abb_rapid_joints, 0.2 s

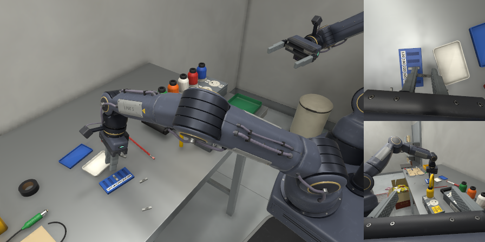R joints 9 2 -6 125 67 77 47, 356 -96 294, 18 98 -12, 98 -17 7, 110. L joints 42 45 31 66 -59 68 82, 540 522 54, 3 26 -97, 99 -13 0, 27. Torso joints 502. Camera -34 728 674, 58 -52 -62, -67 -74 0
T_ROB_R: MoveAbsJ [9.0,2.3,-5.5,124.7,66.7,76.8,47.0], vmax, fine, tool0;
T_ROB_R: g_MoveTo 110.0;
T_ROB_L: MoveAbsJ [41.8,45.1,31.2,66.4,-58.9,68.3,82.0], vmax, fine, tool0;
T_ROB_L: g_MoveTo 27.4;
Set_torso [502.0];

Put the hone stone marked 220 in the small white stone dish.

T_ROB_R: MoveAbsJ [9.0,2.3,-5.5,124.7,66.7,76.8,46.9], vmax, fine, tool0;
T_ROB_L: MoveAbsJ [40.7,48.8,33.0,59.2,-59.8,69.4,70.6], vmax, fine, tool0;
T_ROB_L: g_MoveTo 24.8;
